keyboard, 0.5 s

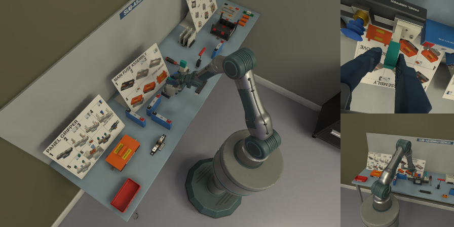R 52 1159 862, -64 66 39, -53 -1 -85, 36. Base. Camera 1334, 5 88 47, 100 -6 0

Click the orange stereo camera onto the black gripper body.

> d4 r4 s3
